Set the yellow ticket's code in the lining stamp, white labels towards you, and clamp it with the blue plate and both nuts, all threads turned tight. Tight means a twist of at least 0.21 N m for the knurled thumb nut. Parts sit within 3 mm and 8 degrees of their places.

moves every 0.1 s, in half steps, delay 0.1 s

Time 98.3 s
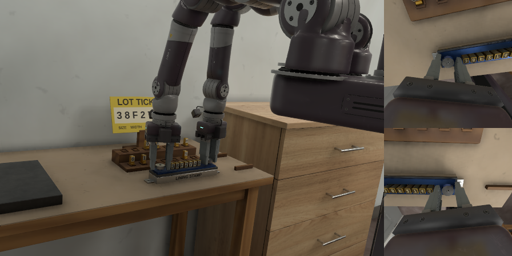C512 R520580512500600501569500573034e530453509 L486580487500600500597500525034e505460463

hold
hold
R504498499
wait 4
R503500497
hold
hold
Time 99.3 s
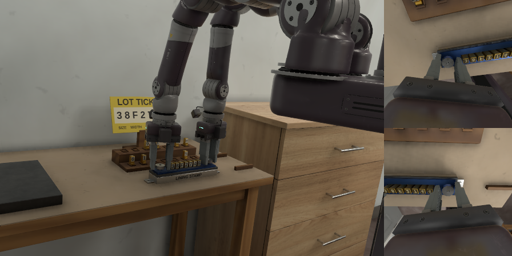C512 R520580512500600501569500573034e530453509 L486580487500600500597500525034e505460463

hold
R503498497500500500485 L502498499500500500485
hold
hold
hold
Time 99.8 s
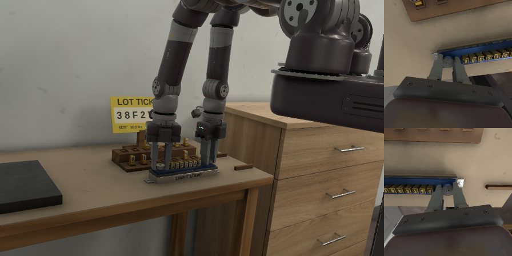C512 R520580512500600501569500573026e530453509 L486580488500600500597500525026e505460463

R503500497500526500500 L501498498500526500500
R503500497501570502492 L501498498500570500500
R503500497501600502500 L501498498501600502490
R503500497502608499500 L501498498501608502500
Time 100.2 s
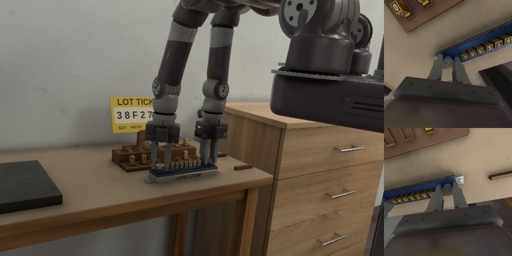C512 R520580512500600500589500545026e530453509 L486580488500600500600500491026e505460463

R504500499502612499500 L501498498500612500500
R504500499501610502500 L501498498500610500500
R504500499501608502500 L499498498500610500500
R504500499502610499500 L499498498501610502500
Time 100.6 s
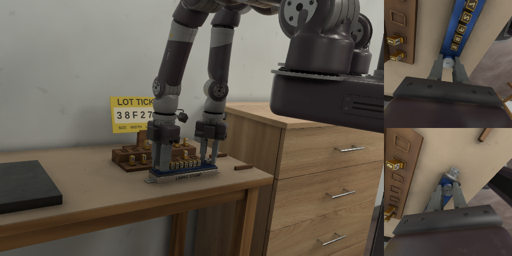C512 R520580512500600501593501464025e530453509 L486580487500600501560500420026e505460463

R504498499502610499500 L499498498501612502500
R504498499500610500500 L500498500499612502500
R504498499500610500500 L500498500498612501500
R504498499502608499500 L502498499500610500500
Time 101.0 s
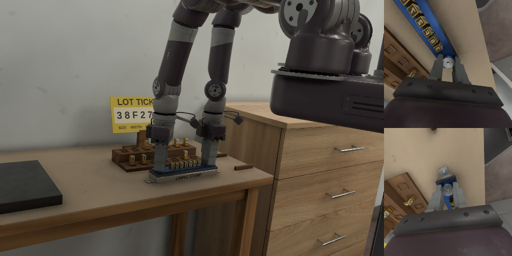C512 R520580512500600501535501406025e531454508 L486580487500600500481500402025e505460463

R503498497502608501500 L502498499500610500500
R503498497502612501500 L502498499500612500500
R503498497502610499500 L502498499500610500500
R503498497502610499500 L502498499501610502500
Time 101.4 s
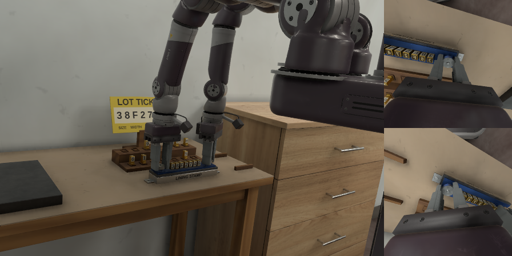C512 R520580512500600500455500411025e532454508 L486580487500600500414500448025e505460462

R503498497502610499500 L502498499501610502500
R503498497502610499500 L502498499501610502500
R503498497502610499500 L502498499501610502500
R503498497502612499500 L502498499501612502500
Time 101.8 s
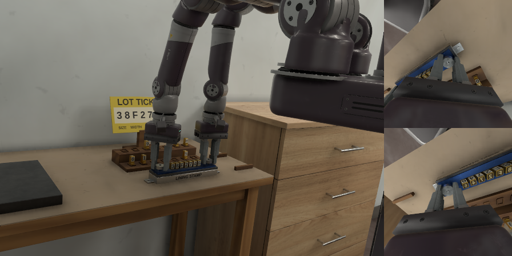C512 R520580512499600500404499473025e532454509 L486580487500600500404500528025e506460462

R503498497502610499500 L502496499501612502500
R503498497502610499500 L502496499501612502500
R503498497502612499500 L502496499501612502500
R503498497502610499500e502502499 L502496499501610502500
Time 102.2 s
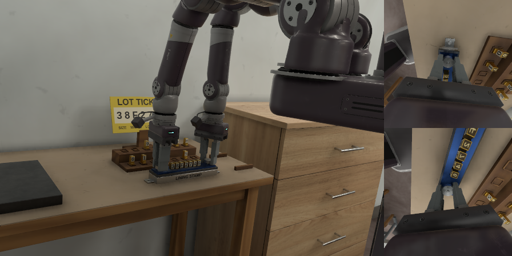C512 R520580512500600500416499554025e530453509 L486580487500600500457500590025e506460462

R503498497502608499500e502502499 L502496499501610502500
R503498497502612499500e501502498 L502496499500612500500
R501498498502584499510e501502496 L502496499500584500510
R501498498502542499509e565516474 L502496499500544500509
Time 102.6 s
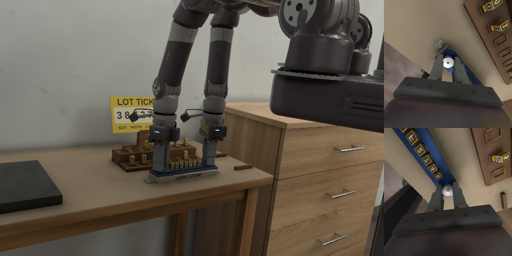C512 R520580512500600501481499598025e530453509 L486580487500600500536500593025e506460462

Re566516476
Re566516476
R504500499500478500500e502502499 L499500498500474500500
R504500499500436500500e501502502 L499500498500432500500
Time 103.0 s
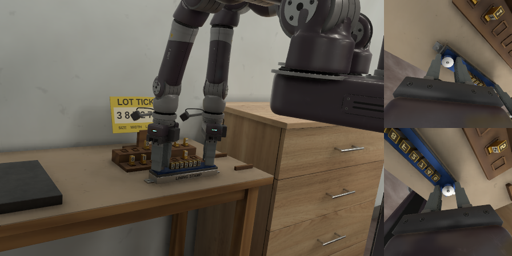C512 R520580512500600501487499599034e530453509 L486579488500600500544500590034e506460462

R504498499500404500500e501500502 L501498498502404499500
R501498498500394500500e500500500 L502498499502394499500
R503498497499394498500e502502499 L502498499500392500500
R504498499499394498500e502502499 L502498499500394500500
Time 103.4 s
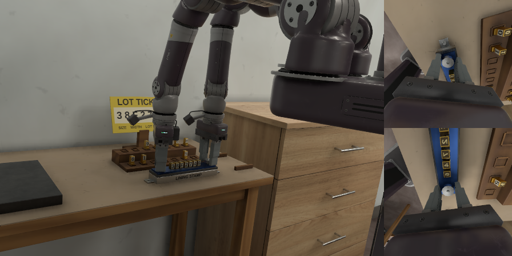C512 R520580512500600501426499567034e530453509 L486580488500600501474499596034e506460462

R504500499499394498500e502504499 L501498498500394500500
R504500499499394498500e502504499 L501498498499392498500
R503498497499392498500e502502499 L502498499499392498500
R503500497499392498500e502502499 L502500499500394500500
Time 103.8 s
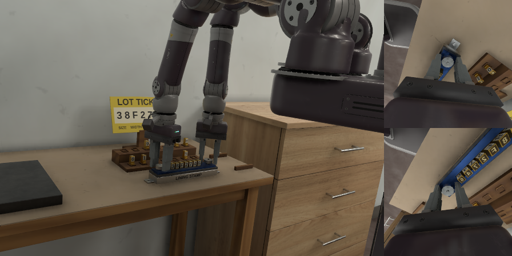C512 R520580512500600501400500494034e530453509 L486579488500600500412500548034e506460462

R504500499499392498500e502502501 L501498498500394500500
R504498499498392499500 L501498498500392500500
R503498497498392501500 L502498499500392500500
R503498497500392500500e502500501 L502498499502394499500
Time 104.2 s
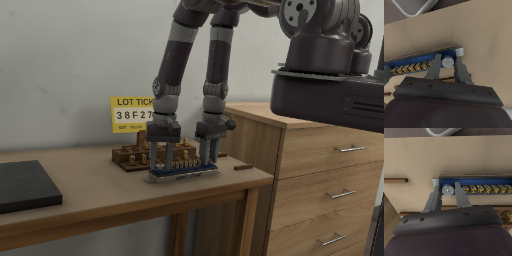C512 R520580512500600501436501423034e530453509 L486580487500600500405500469034e506460462

R504498499500394500500e502502499 L501498498502394499500e494498502
R504500499499394498500 L501498498500392500500
R501500498500394500500 L500498500500392500500
R503500497500394500500e501502498 L502500499502394499500
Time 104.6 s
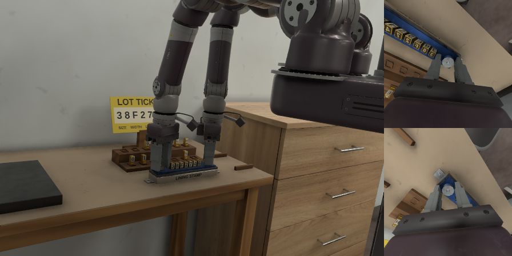C512 R520580512500600501512501401034e530453509 L486579487500600500457500410034e505460463

R504498499500396500500e502500499 L502498499502394499500
R504498499499394498500e510502497 L501496498499392498500
R503498497499392498500 L500496500500392500500
R503500497499392498500 L502500499500392500500
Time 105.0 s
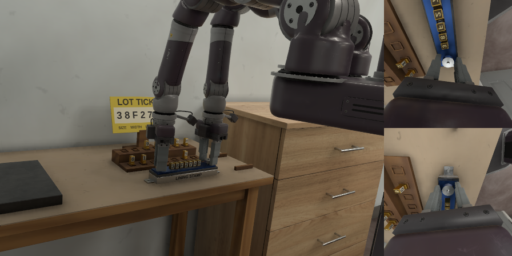C512 R520580512499600501580501440034e530453509 L486579487500600500535500406034e505460463

R502498499502394499500 L502498499502392499500
R504498499502394499500 L501498498502392499500
R503498497499394498500 L501498498500394500500
R501500498499394498500 L502498499500392500500
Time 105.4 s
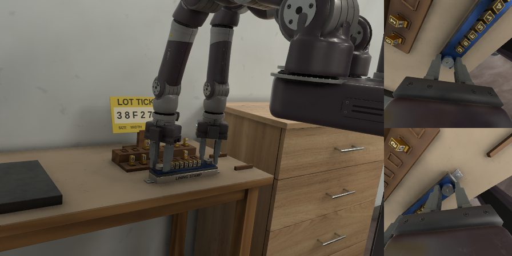C512 R521580512500600501599500517034e530453509 L486580487500600501592500461034e505460462

R502500499499410498500 L500498500500408500500
R500500500500438500500 L500500500500436500500
R502498499502468499500 L501500498500466500500
R502498499502488499500 L501498498500486500500
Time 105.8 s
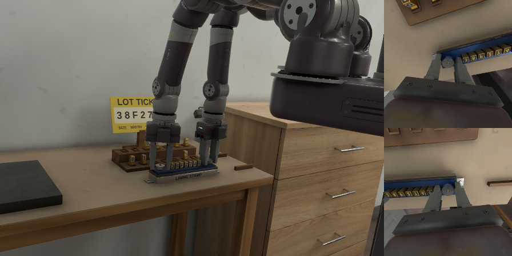C512 R520581512500600500573500568034e529454509 L486580488500600500598500519034e505460462

L502498499
hold
hold
hold
L501498498
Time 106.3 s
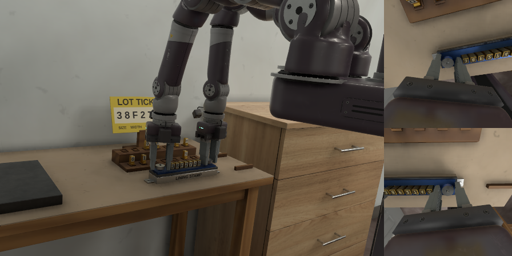C512 R520580512499600501571500570034e529453509 L486580488500600500598500522034e506460463

R501498498
hold
hold
R501498498502500499466 L502498499500500500466
hold
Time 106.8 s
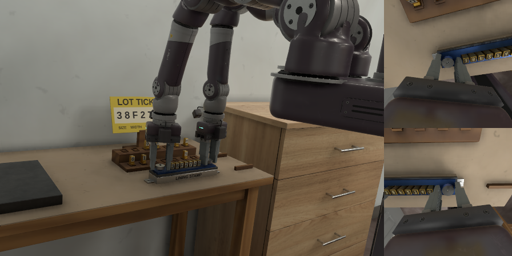C512 R520580512499600501571500570034e529453509 L486580487500600500598500522034e506460462

R502500499
hold
R500500500499506498500 L502498499500508500500
R500500500499540498500 L502498499500542500500
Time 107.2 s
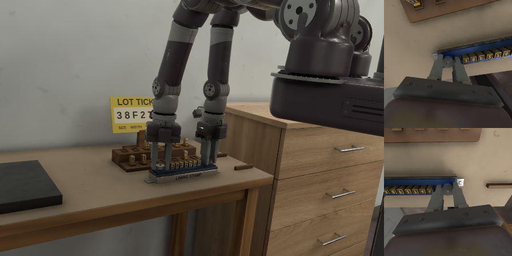C512 R521580512499600501572500570026e529453509 L486580488500600500598500521026e506460463

R500500500502578499500 L502498499500578500500
R499500498502596499500 L502498499500596500500
R501500498502600499500 L501498498500598500500
R502500499502600499500 L501498498500598500500
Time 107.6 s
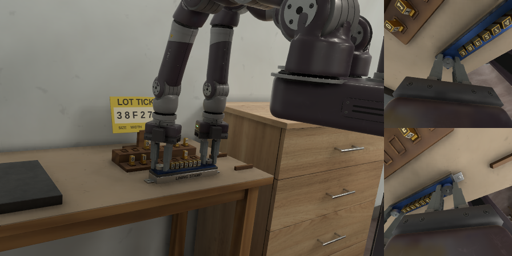C512 R520580512500600500598500520025e529453509 L486580487500600500593500464026e506461462

R502500499502598499500 L500498500500598500500
R502500499502600499500e499500498 L500498500500600500500
R502498499502600499500e500500500 L500498500500598500500
R502498499502598499500e501502498 L500498500501598502500
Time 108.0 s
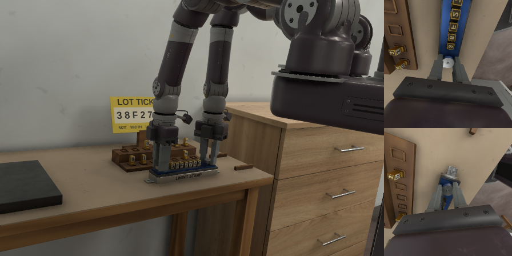C512 R520580512500600500585500448025e529454509 L486580487500600500545500411026e506461463

R502498499502598499500e504500499 L500498500501600502500
R502498499502600501500 L500498500500600500500
R501498498502598501500 L500498500500598500500
R501498498502598501500 L500498500500598500500
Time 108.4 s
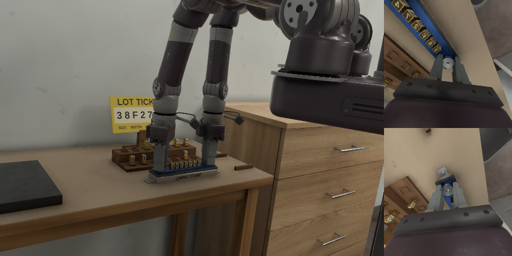C512 R520580512500600501527500404025e529453509 L486580487500600500472500404026e506460462

R501498498502598501500 L500498500501600502500
R501498498502598501500 L500498500501600502500
R501498498502596501500 L500498500500596500500
R501498498501584502500 L501498502500584500500
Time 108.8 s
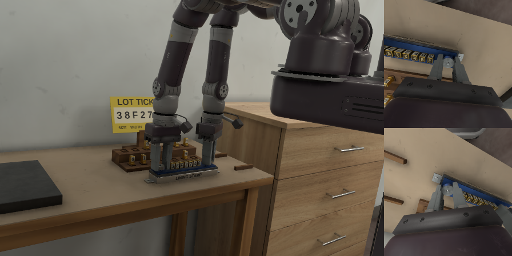C512 R520580512500600501455501411025e529454509 L486580487500600500414500448026e506460462

R501498498501570502500 L501498502502572501500
R501498498502564501500 L500498500502566501500
R501498498502564501500 L502498499500564500500
R501498498501564502500e502500499 L502498499500564500500
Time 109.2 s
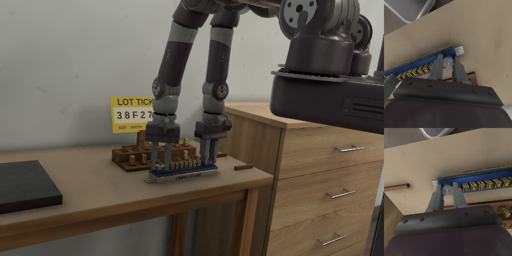C512 R520580512500600501416501446025e530454509 L486580487500600501400500500025e505461462

R503498497500492500500 L501498498500492500500
hold
hold
hold
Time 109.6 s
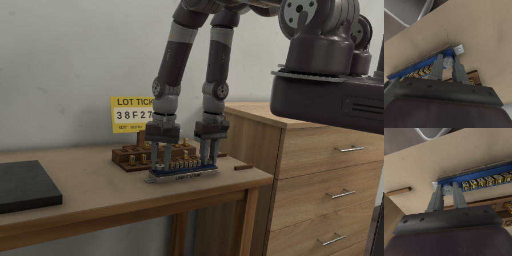C512 R520580512500600501414501449025e530454509 L486580487500600500400500502025e506461462

hold
R502498499500512500500 L501498498500514500500
R502498499500524500500 L501498498500526500500
R501498498500520500500 L501498498500520500500
hold
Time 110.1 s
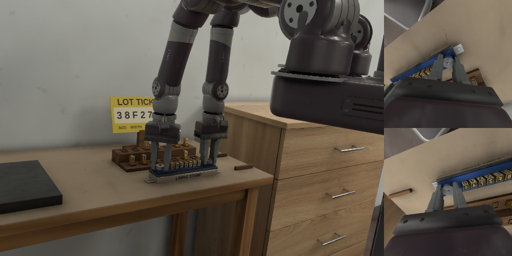C512 R520580512500600501410501455025e530454509 L486580487500600500401500512025e506461462

hold
L501498498500526500500
L501498498500552500500
L501498498500562500500
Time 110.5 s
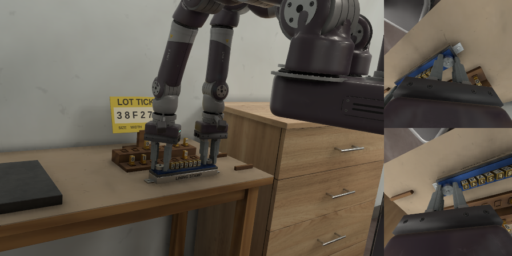C512 R520580512500600501409501458025e530454509 L486580487500600500402500522025e505461462

L499498498500564500500
L499498498501564502500
L499498498501562502500
R503498497500500500500 L502498499500478500500
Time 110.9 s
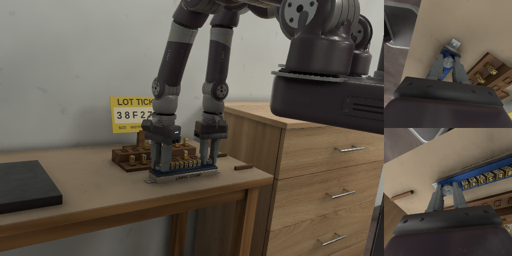C512 R520580512500600501409501458025e529454509 L486580487500600500422500563026e505461462

L502498499
hold
hold
hold
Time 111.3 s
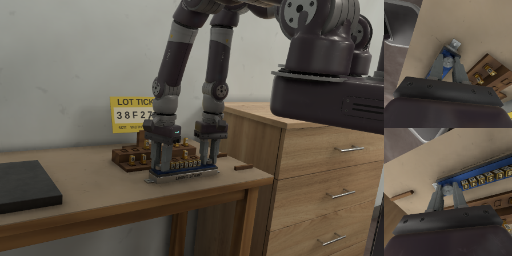C512 R520580512500600501409501458025e529454509 L486580488500600500417500555025e506461462

L501498498500514500500
L501498498500526500500
L499498498500522500500
hold
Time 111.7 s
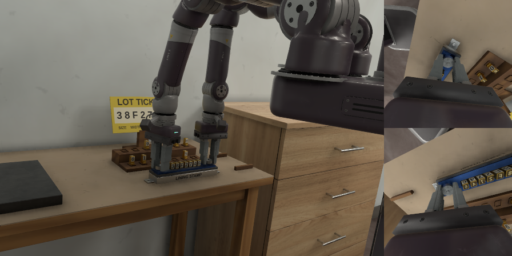C512 R520580512500600501409501458025e529454509 L486580487500600500422500563026e506461462

hold
R501498498500500500510 L502498499500502500510
L502498499500502500509
hold
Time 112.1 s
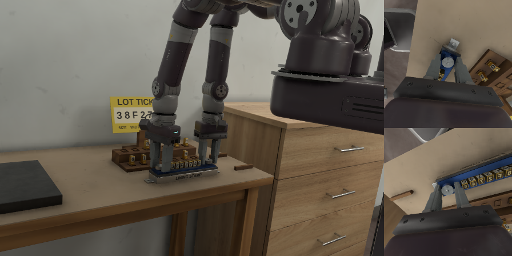C512 R520580513500600501409500458035e529454509 L486580487501600500424500565036e506461462

R506500498
R506498498 L501496498
R504484499 L501482498
R504466499 L499464498502500501500
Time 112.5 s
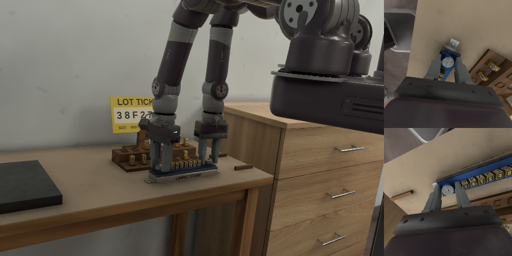C512 R520580512500600501409501458035e529453509 L486579487501600500424501565035e506461462

R511442501501502502500 L498440494508500506500
R512424505502504506500 L497428490511498509500
R512436507504504505500 L497446490514498512500
R517466508504504505500 L495474491514498512500
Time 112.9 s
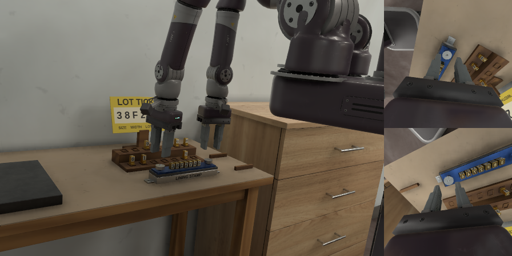C512 R521567514497600502409498460035e533442509 L485567486495600507424492564035e507449459

R519482507502506506500 L493486492514496512500
R519484507504506507500 L495486491512496513500
R519480507504504507500 L495484491514498512500
R519480507504504507500 L497484488514498512500
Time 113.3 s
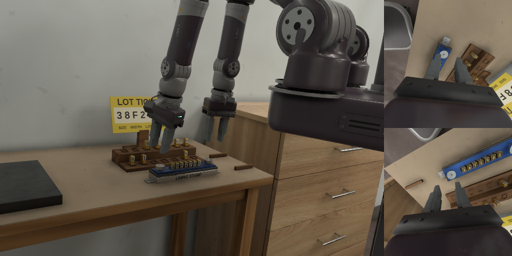C512 R524562516493600504407495463035e541437508 L484564485485597517424478561035e510445454

R515482508505506509500 L495486489514498512500e482478510
R517484508504506507525 L494484487517496516525
R519480509504506507500 L487472477536492531500
R519480509504504507500 L480456468550490543500
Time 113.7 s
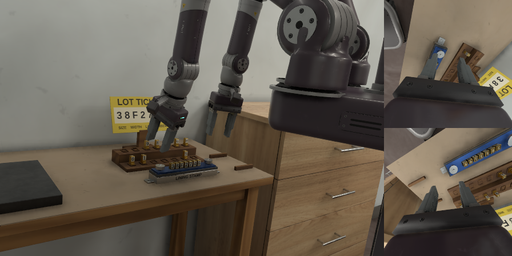C512 R527558518487599507406490467060e551434507 L482560482473592530426461555060e509440453

R515486502 L487458469543492539500
R508494498500502500500 L491472478529496527500
L493488492
L498498499503498503500
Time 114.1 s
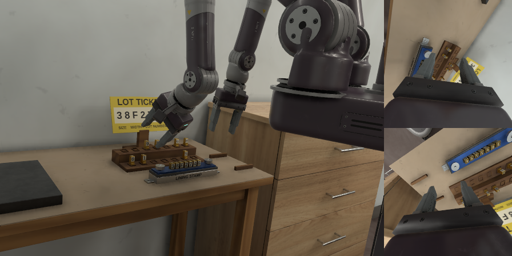C512 R529555519485598508406488468060e557432505 L480553476452571551437431536060e506443449

R502500499
hold
hold
L501498498
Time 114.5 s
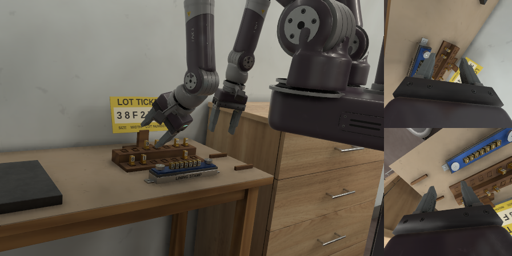C512 R529555519485599508406488468060e557432505 L479553477451571551437431536060e506443449

hold
hold
hold
hold
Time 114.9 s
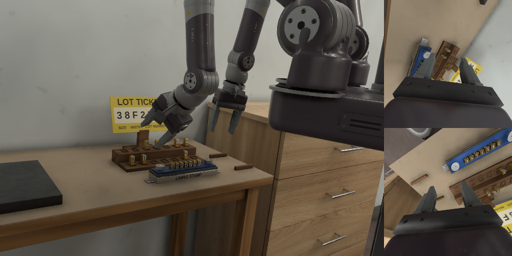C512 R529555519485599508406489468060e557432505 L479553477451571551437431536060e506443449

hold
hold
hold
hold
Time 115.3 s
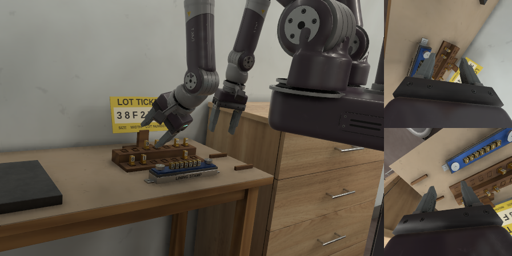C512 R529555519485599508406488468060e557432505 L479553477451571551437431536060e506443449

hold
hold
hold
hold
